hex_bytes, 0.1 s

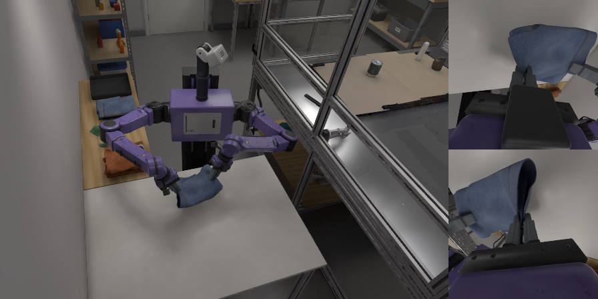R -131 1176 920, 39 90 19, -82 43 -39, 10. L 30 1175 998, -39 90 -18, -82 -43 -39, 9. Base. Camera 1329, 5 70 71, 100 -7 0

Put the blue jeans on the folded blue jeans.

8017F9804800800800F16800800800800800800F346E67F98C2
